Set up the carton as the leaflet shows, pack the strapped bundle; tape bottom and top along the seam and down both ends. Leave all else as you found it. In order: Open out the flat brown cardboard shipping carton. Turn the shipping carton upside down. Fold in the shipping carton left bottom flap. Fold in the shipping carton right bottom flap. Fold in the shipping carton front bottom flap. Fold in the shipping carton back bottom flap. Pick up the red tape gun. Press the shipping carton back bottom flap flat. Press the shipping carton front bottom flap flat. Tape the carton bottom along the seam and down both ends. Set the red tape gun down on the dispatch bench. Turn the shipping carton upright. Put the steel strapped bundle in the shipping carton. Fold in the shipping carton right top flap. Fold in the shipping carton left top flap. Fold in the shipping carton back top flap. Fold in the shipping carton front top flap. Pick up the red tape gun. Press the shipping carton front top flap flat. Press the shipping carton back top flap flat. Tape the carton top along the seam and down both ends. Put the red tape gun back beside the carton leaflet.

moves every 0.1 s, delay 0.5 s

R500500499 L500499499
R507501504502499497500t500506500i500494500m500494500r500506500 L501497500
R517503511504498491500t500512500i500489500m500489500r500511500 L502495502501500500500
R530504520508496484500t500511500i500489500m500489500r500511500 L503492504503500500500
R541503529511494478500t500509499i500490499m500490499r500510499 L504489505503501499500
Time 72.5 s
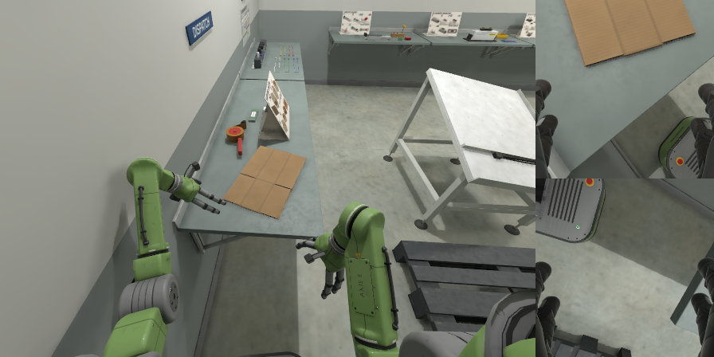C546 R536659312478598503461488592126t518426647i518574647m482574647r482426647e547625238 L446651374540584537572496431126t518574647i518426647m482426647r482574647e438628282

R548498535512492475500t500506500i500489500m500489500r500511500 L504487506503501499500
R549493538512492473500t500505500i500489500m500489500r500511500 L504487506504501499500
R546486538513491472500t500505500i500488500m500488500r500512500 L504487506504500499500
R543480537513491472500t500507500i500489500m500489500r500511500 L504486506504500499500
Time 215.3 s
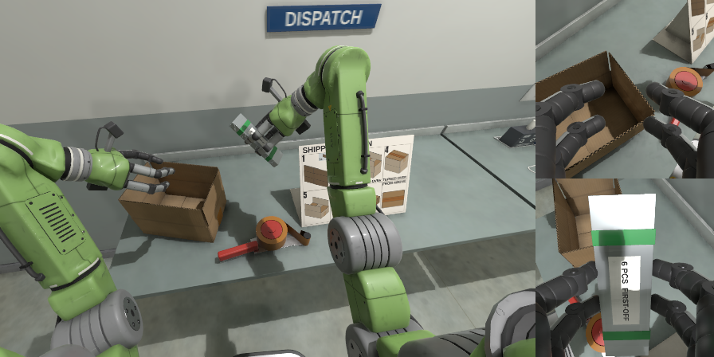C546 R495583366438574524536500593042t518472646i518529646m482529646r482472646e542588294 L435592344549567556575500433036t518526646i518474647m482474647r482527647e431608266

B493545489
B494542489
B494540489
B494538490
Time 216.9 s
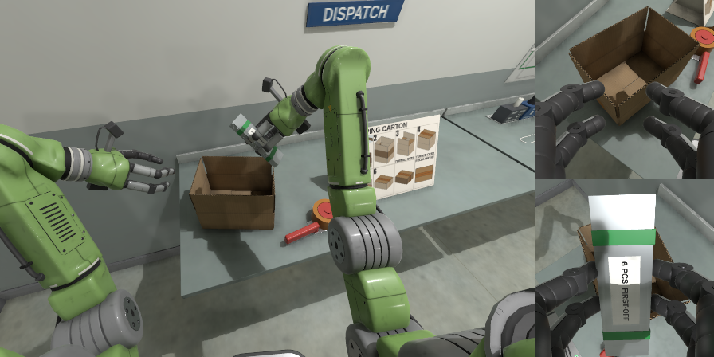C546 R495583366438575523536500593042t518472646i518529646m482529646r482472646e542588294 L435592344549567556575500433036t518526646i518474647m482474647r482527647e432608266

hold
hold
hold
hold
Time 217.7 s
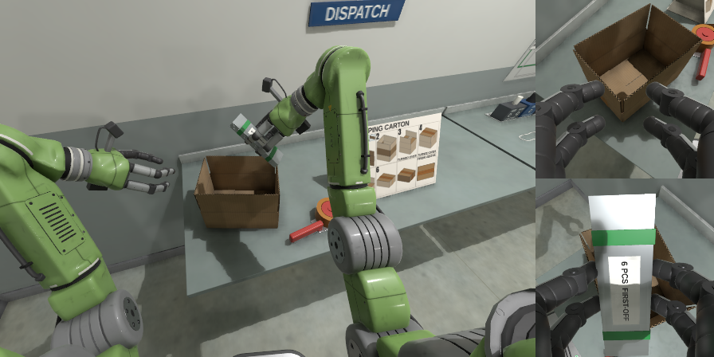C546 R495583366437574523536500593042t518472646i518529646m482529646r482472646e541588293 L435592344549567556575500433036t518526646i518474647m482474647r482527647e431608266

R479534513500488481500 L485512526486492495500t500517500i500482500m500482500r500518500
R481535510500488481500 L487511524486492495500t500517500i500481500m500482500r500518500
R485536507500490483500 L488510523486492495500t500518500i500481499m500482499r500518499
R489538505499493485500 L488510524486492495500t500517500i500482499m500482499r500518499
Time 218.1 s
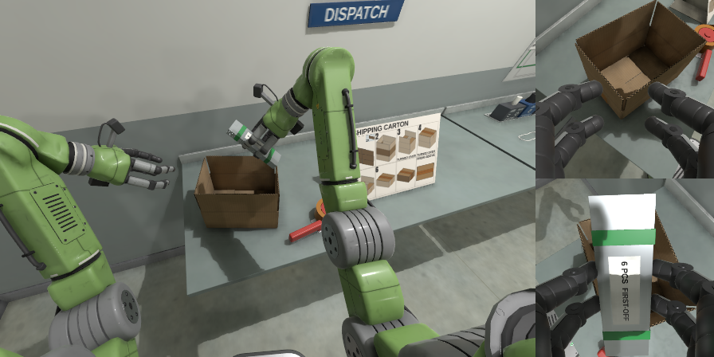C546 R491589369445581519529497596042t518472646i518529646m482529646r482472646e537587298 L433593349549570552577493437043t518530647i518471647m482471647r482529647e429605271

R494543503498496486500 L487511525486492495500t500510500
R497545501498499488500 L487512526486492495500t500506500i500494500
R499547500498500490500 L487512526486492495500m500498500r500502500
R500547499498500492500 L487511526486492496500t500501500e486475531
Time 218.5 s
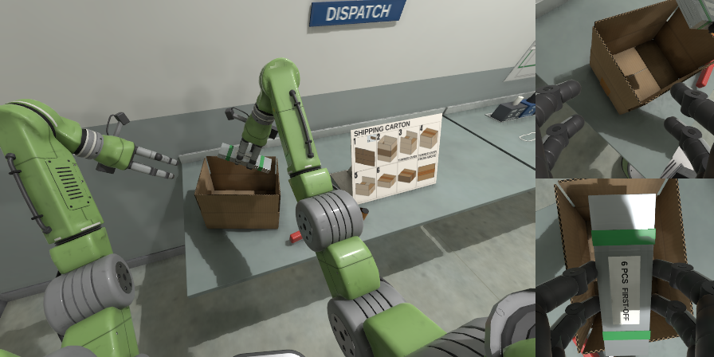C546 R484605373464593510512494599042t518472646i518529646m482529646r482472646e527585304 L428599358550576542581475447080t518548647i518453647m482452647r482548647e426598279

R501548498499500494500 L486511525487492496500
R502548498500500496500 L488510523488493496500t500499500
R502546498 L493505513493495498500
R502541498501500499500
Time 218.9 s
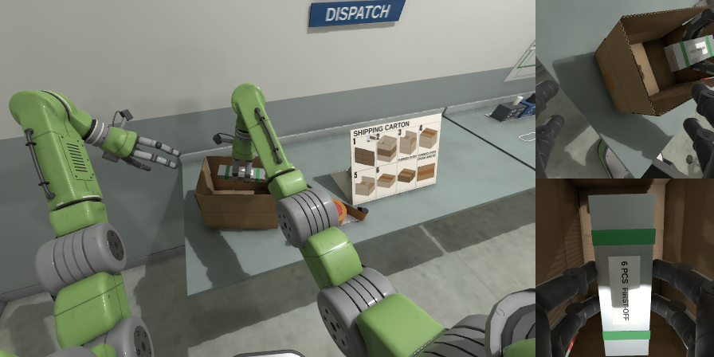C546 R480627376486599503502498600042t518472646i518529646m482529646r482472646e519590307 L422606371553580528583457465120t518567647i518432646m482432647r482568646e421590291

R502532497 L501498498
R502524497
R502515498
R502509498 L502499497500500500500
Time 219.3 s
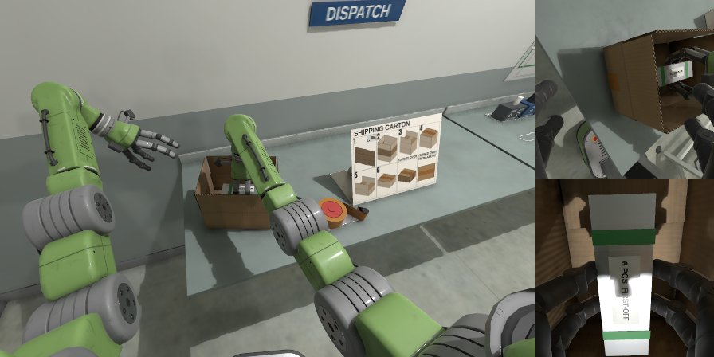C546 R479649376496600499502501600042t518472646i518529646m482529646r482472646e516599307 L416611382557581516582445484121t518568647i518432647m482432647r482568646e415578304

R501502499t500525491i499463484m499464485r499534486
hold
hold
hold
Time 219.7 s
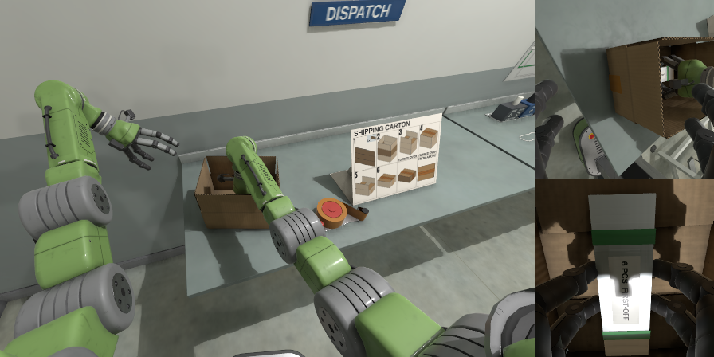C546 R479665376496600500502500600042t518472646i518529646m482529646r482472646e516605307 L415611383557581516582445486120t518568647i518432647m482432647r482568646e414577305

hold
hold
L502498497
R502495498 L502497496
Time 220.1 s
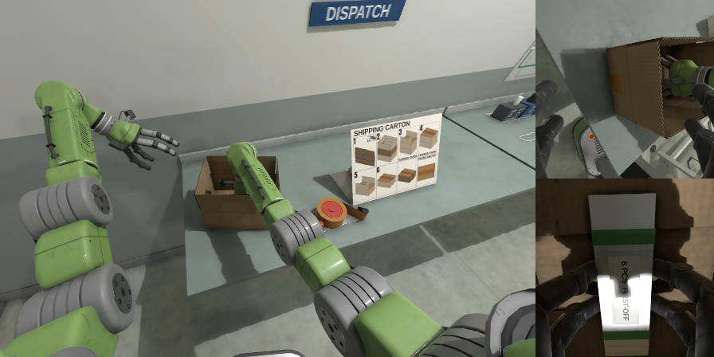C546 R479669376497600500502500600042t518472646i518529646m482529646r482472646e517607306 L415612383557581516582445487120t518568647i518432647m482432647r482568646e414577305

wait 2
L502499497
L502499497
R501499498t500514496i500478493m500479494r500520494
R501500498t500501500i500498500m500498500r500502500
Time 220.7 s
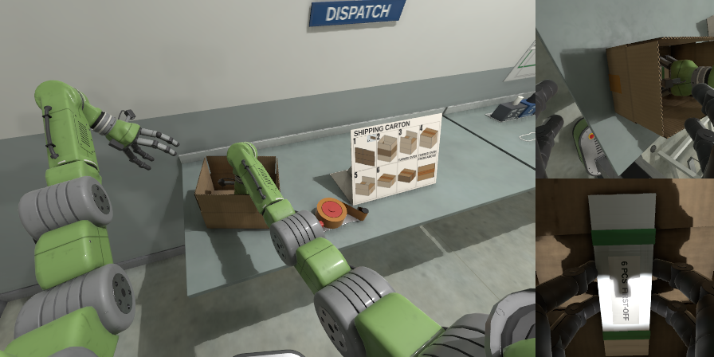C546 R479669376496600500502500600042t518472646i518529646m482529646r482472646e517607306 L415611383557581516582445487120t518568647i518432647m482432647r482568646e415577305

R501500498t500499500i500501500m500501500r500499500
Rt500499500i500501500m500501500r500499500
Rt500499500i500501500m500501500r500499500
Rt500498500i500502500m500502500r500498500
R502496498t500493500i500507500m500507500r500493500
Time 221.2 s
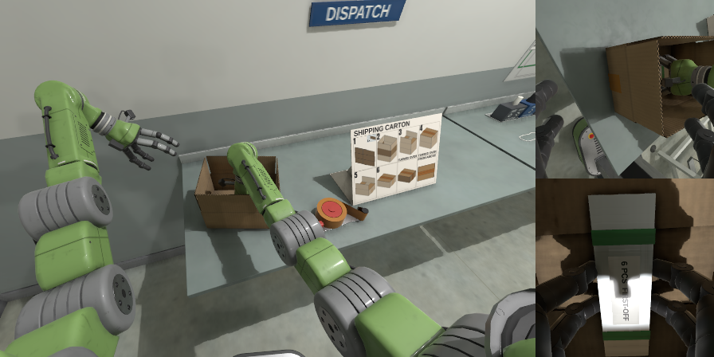C546 R480669377496600500502500600042t518471646i518529646m482529646r482471646e517607306 L415611383557581516582445487120t518568647i518432647m482432647r482568646e415577305

R502486497t500493500r500493500e500499500
R503472497501500500500t500495500m500504500r500495500e500498500
R504459496502500500500i500502500e500494498
R505451496504500500500
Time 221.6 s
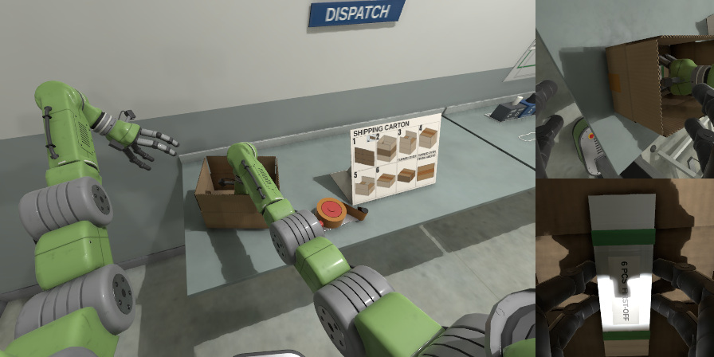C546 R479669377496600500502500600047t518469646i518532647m482532646r482469646e516607307 L415611383557581516582445487120t518568647i518432647m482432647r482568646e414577306

R505452497504500501500
R505458500504500501500
R504465508504501501500
R503473515505500502500
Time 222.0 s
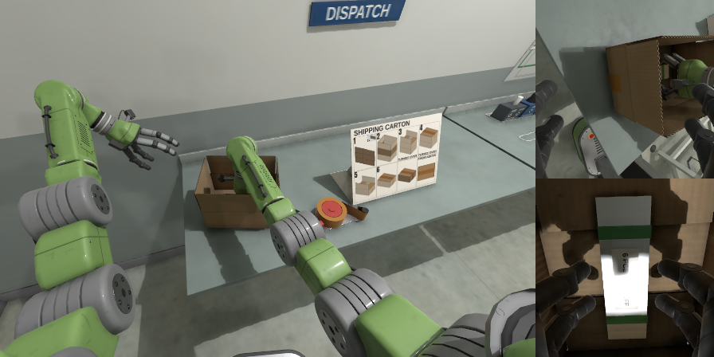C546 R480661376496600502502499600060t518462646i518538647m482538646r482463646e517607306 L415611383557581516582445487120t518568647i518432647m482432647r482568646e415577305

R503480521506500503500
R502485525507500504500
R502488526508500504500
R502486516507500503500
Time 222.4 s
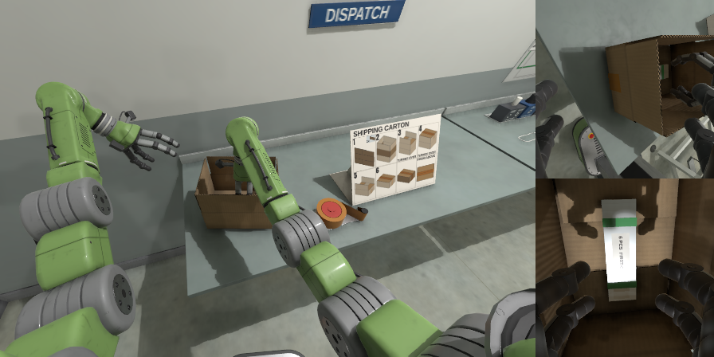C546 R481643377495599509502491600061t518462646i518538647m482538646r482462646e517604305 L415612383557581516582445487120t518568647i518432647m482432647r482568646e414578306

R502480495505500502500i500501500m500502500
R502476479503500502500m500504500
R501475472502500501500
R501475471502500501500
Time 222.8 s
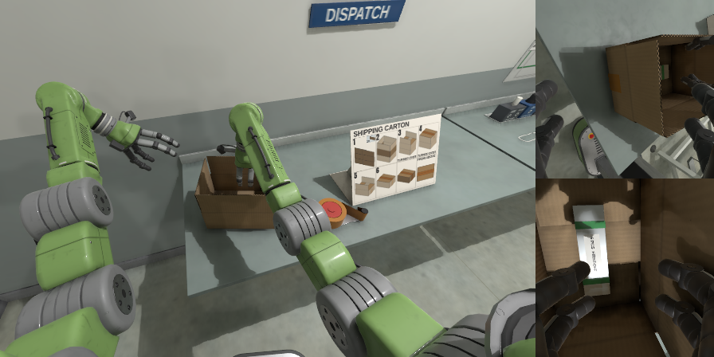C546 R482635387491598517503483599060t518462646i518538647m482537647r482462646e518599309 L415612383557581516582445487120t518568647i518432647m482432647r482568646e414578305

R501475471502500501500m500500501
R501480477501500501500m500499500
R501489487m500499500
hold
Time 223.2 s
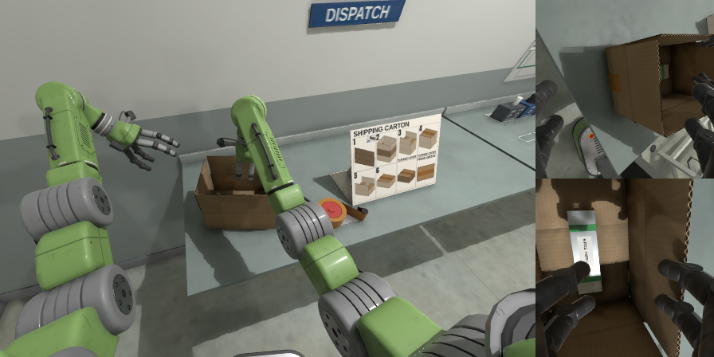C546 R482628386488596523503477597060t518462646i518538647m482537646r482462646e519599307 L415612383557581516582445487120t518568647i518432647m482432647r482568646e414578305

hold
hold
hold
R501499498
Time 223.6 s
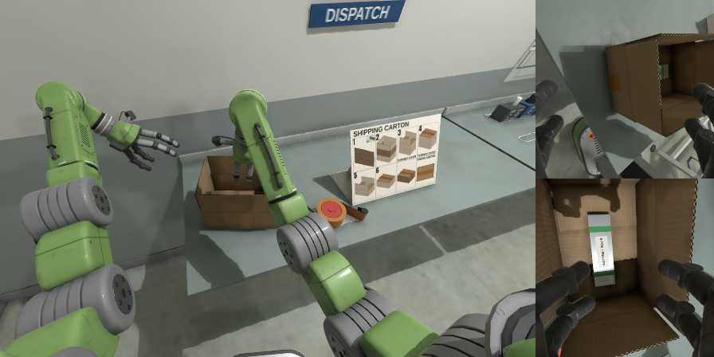C546 R482618376486595527504473596060t518462646i518538647m482538647r482462646e520600300 L415612383557581516582445487120t518568647i518432647m482432647r482568646e414578306

R501500498
hold
hold
hold
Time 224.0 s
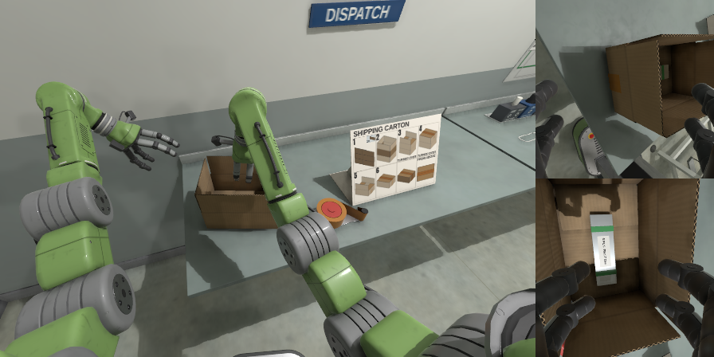C546 R482618375487596526504474596060t518462646i518538647m482538647r482462646e520599300 L415612383557581516582445487120t518568647i518432647m482432647r482568646e414578305

R521496505495500507500t500505500i500495500m500495500r500505500 L521506501
R542493512490500514500 L540513504
R554494515489500518500t500505500i500495500m500495500r500505500 L552516506
R554497514490500519500t500505500i500495500m500495500r500505500e542494515 L552515507e524524501
R552502512492501520500t500505500i500495500m500495500r500505500e524497510 L550517506e523525502
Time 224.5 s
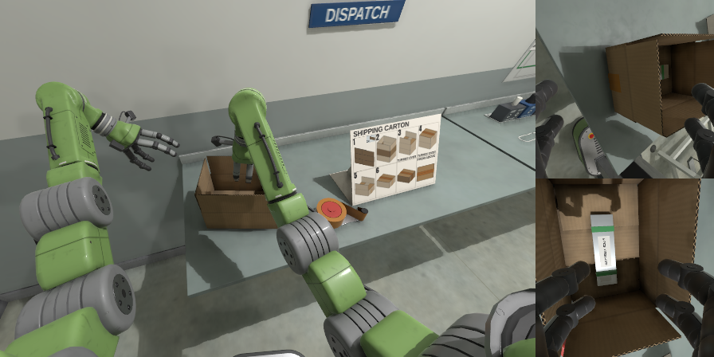C546 R482618375487596526504474596060t518462646i518538647m482538647r482462646e520599300 L415612383557581516582445487120t518568647i518432647m482432647r482568646e414578306

R549505510494502521500t500505500i500495500m500495500r500505500e523498506 L546517504e522523502
R549509509497503522500t500505500i500495500m500495500r500505500 L537515502
R548513507498503522500t500505500i500495500m500495500r500505500 L529514499
R535516505499503517500t500505500i500495500m500495500r500505500 L517508498
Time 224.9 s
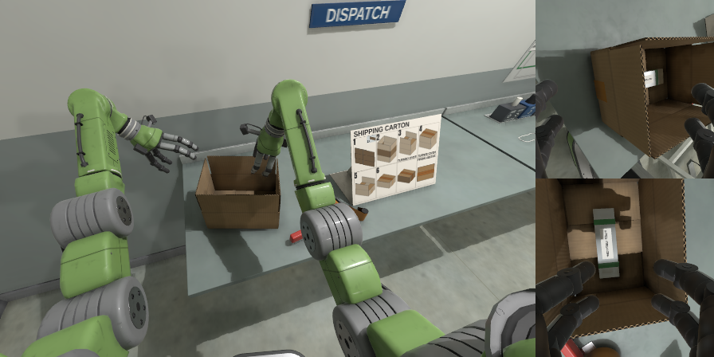C546 R497616380468594514508487599051t518467646i518533647m482533647r482467646e531595304 L431617385556581516582445487120t518568647i518432647m482432647r482568646e422584305

R519518503500502511500t500505500i500495500m500495500r500505500
R504526501501501505500t500505500i500495500m500495500r500505500
R493532500501501502500t500505500i500495500m500495500r500505500 L498500499
R488534499t500505500i500495500m500495500r500505500
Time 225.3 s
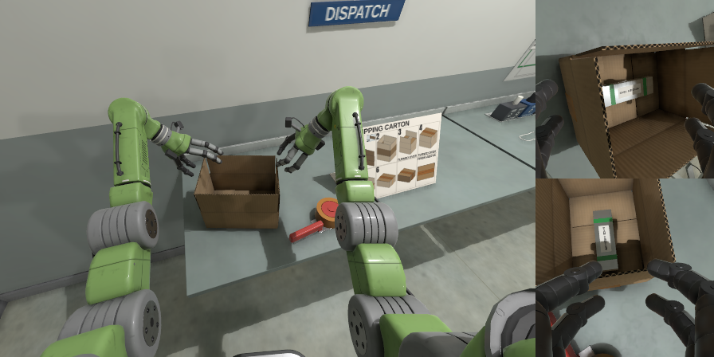C546 R517618384441580509513498599038t518473646i518527647m482527647r482473646e549595306 L448624387556581516583445487120t518568647i518432647m482432647r482568646e431593305

R487529498t500505500i500495500m500495500r500505500 L501499498
R482512498500500502500t500505500i500495500m500495500r500505500 L510497498
R477496498501500504500t500505500i500495500m500495500r500505500 L519496498
R474492498501500505500t500505500i500494500m500495500r500505500 L524498499500500501500
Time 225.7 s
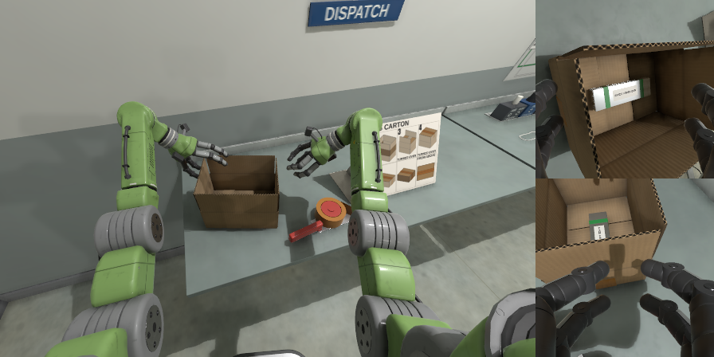C546 R523628386430571511515500599026t518480646i518522647m482521647r482479646e556601305 L451625387557581516582445487120t518568647i518432647m482432647r482568646e433595304

R472497498501500506500t500504500i500494500m500495500r500505500 L525502499500499502500
R473502499501500508500t501504501i500494500m500495500r500505500 L524506499500499505500
R475507499502501509500t501503501i500494500m500494500r500505500 L524511499500499507500i500504501m500505501
R481509499502501510500t501503501i500494500m500494500r500505500 L524516500500498510500i500506502m500507502
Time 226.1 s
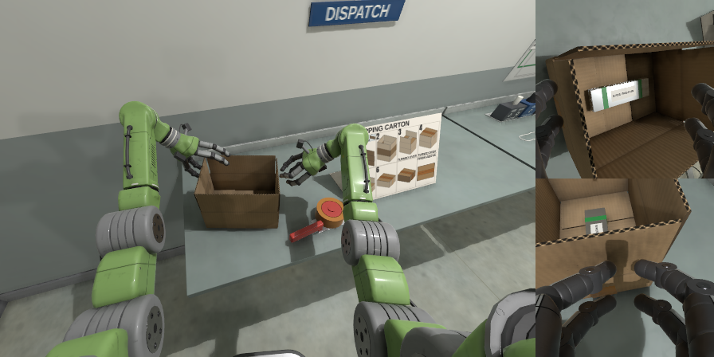C546 R517636386429569511516500599014t518486646i518516647m482516647r482484646e554608303 L454625387557581516582445486120t518568647i518432647m482432647r482568646e434595304

R487510499502500511500r500505500 L522519500500497514500i500506502m500509503
R491513498501500512500t500503499i500494498m500495499r500501500 L519521500500496515500i500506502m500510503
R492513498501500511500t500505498i500492496m500493497r500504498 L516521501500496515500m500511504
R493513498501500510500r500504498 L513522501500496515500i500504501m500512504
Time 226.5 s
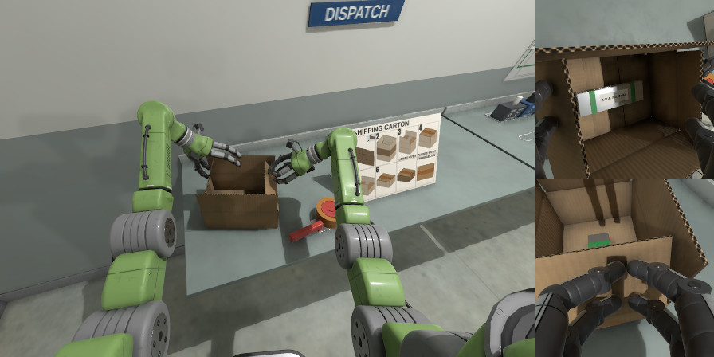C546 R506636386423562512515500599000t518494646i518509647m482510647r482490647e551610302 L463627387551584517586450487124t518568647i518428645m482426645r482568646e439597304

R494513498501500509500e501505500 L511523500500496516500m500513504e521512501
R496512498501500507500e501500500 L509525500500496516500i500499499m500514504e521513501
R498510498500500505500 L508525500500496515500i500497499m500514504
R499507498500500503500t500504498i500493497r500504499 L506517500500497509500m500514504
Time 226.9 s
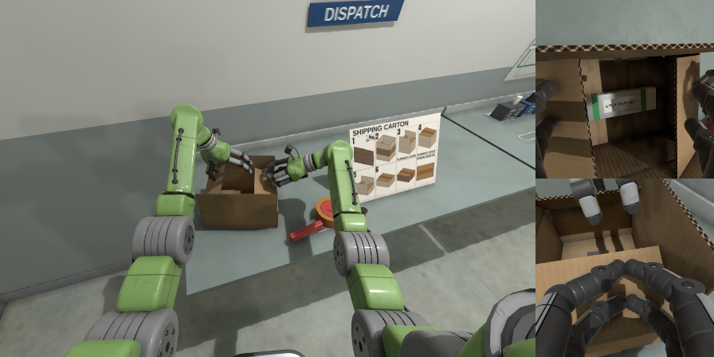C546 R501639386414549514516500599000t519494647i518507648m482507647r482494646e550615301 L470634388532593519595470491120t518568647i518432647m482426644r482568646e448600303

Rm500495498 Lm500514504
Lm500512503
Rr500503498e501516503
Rt500503498i500494497
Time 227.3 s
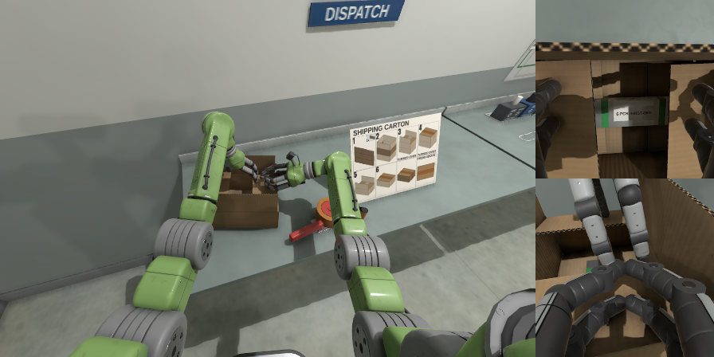C546 R499643386409539515516499599000t519495647i518507647m482506646r482494646e551617300 L473643389507598520600494496117t518568647i518435647m482429645r482568646e457604303

Lm500508502
R500499498 Lm500507502
R501484496m500496498 Lm500506501
R503467492499499500500 Lm500505501
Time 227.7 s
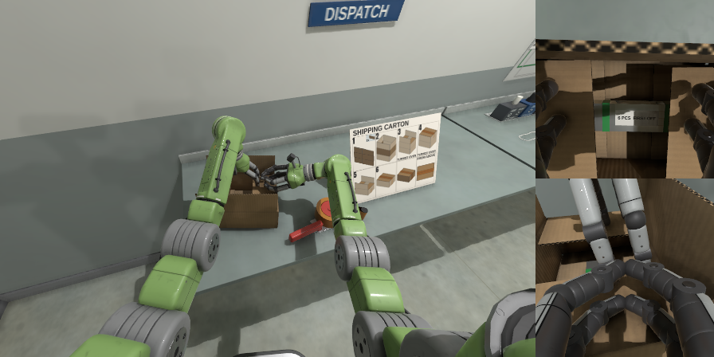C546 R499643386408537515516499599000t519495647i518507647m482506646r482494646e551618299 L474645389501598521600500498120t518568647i518432647m482435647r482568646e460605303

R501457485500498500500 Lm500504501
R498459478500497500500 Lm500502501
R494462472500496500500t500503498i500495497r500503499
R492466469500495500500i500495498 Lm500501500
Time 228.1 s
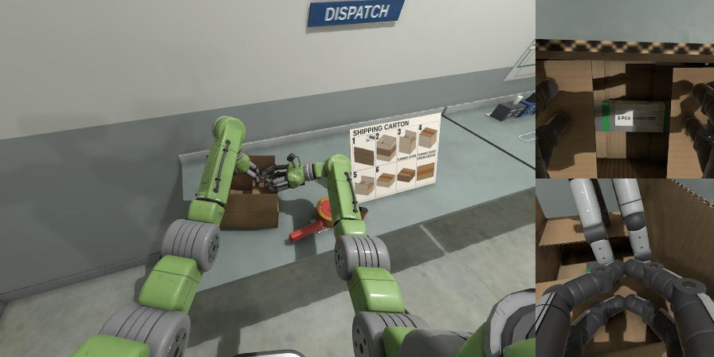C546 R499643386408537515516500599000t519494646i518507647m482506646r482493646e551617299 L474646389501598521600500498120t518568647i518432647m482436648r482568646e460605303

R487473467499494500500 L499503498m500501500
R482482465499493501500t500502499 Lm500499500
R477492463500493501500i500495498 Lm500499500
R473500461500494500500 Lm500498500
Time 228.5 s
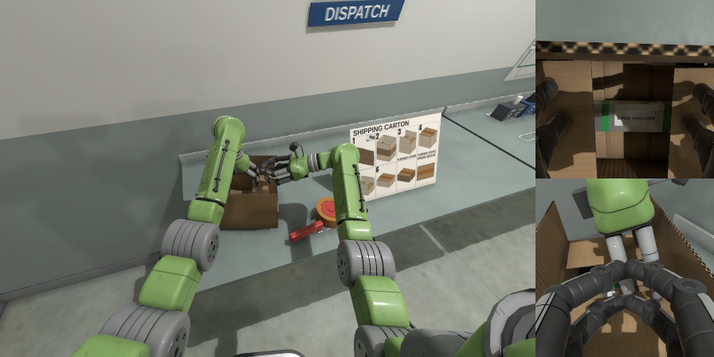C546 R499626379408538513514499599000t519494646i518507647m482506646r482493646e551615295 L475645389502598521600499498120t518568647i518432647m482436648r482568646e460605303

R471505461 Lm500497499
R473509467499498500500
R480513487 Lm500496499
R489516509i500496498 Lr500499501
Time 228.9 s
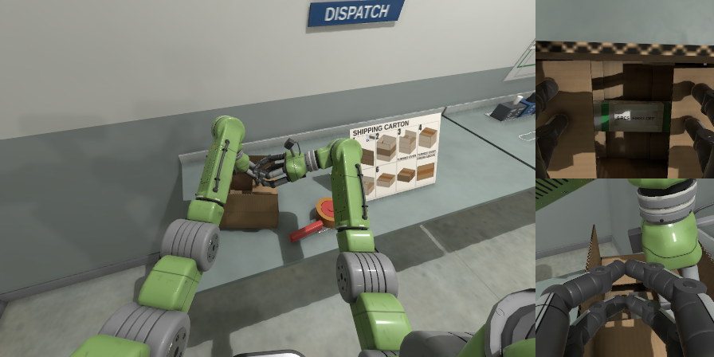C546 R493616365407537506507500600000t519494646i518507647m482506646r482493646e549615288 L475645389502598521600499498120t518568647i518432647m482436648r482568646e460605303

R493518521 Lm500497499
R494524522
R493531520499501499500m500500501r500505498
R492536517498503499500
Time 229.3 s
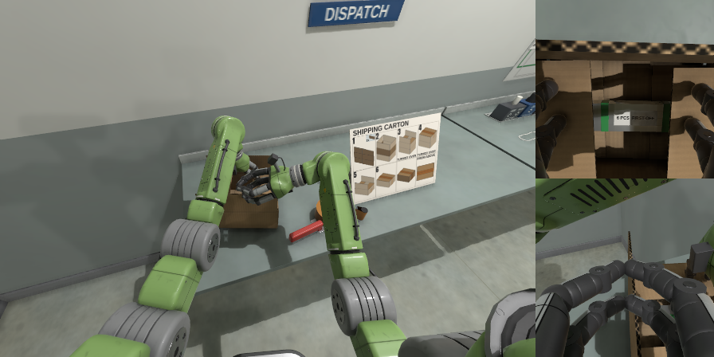C546 R482619351407538503503500600000t519494646i518507647m482506646r482493646e545619277 L475645389502598521600499498120t518568647i518432647m482434647r482568646e460605303

R493530515499508500500
R496526511499513500500 Lr500499500
R498525506499517500500
R499523502500518500500 Lm500501501
